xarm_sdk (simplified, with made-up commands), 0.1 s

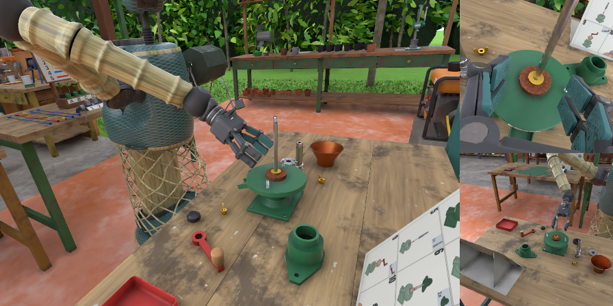R 813 -201 150, 80 18 -57, 22 -98 -1, 73. Base. Camera 1207 -730 453, -63 66 -41, 74 66 -8
arm.set_servo_cartesian([813.4, -201.3, 150.2, -179.4, -55.1, 12.2])
arm.set_gripper_position(555)
base.move(0.0, 0.0, 0.0)

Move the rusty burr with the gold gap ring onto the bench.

arm.set_servo_cartesian([815.7, -203.4, 150.6, -179.6, -55.3, 12.2])
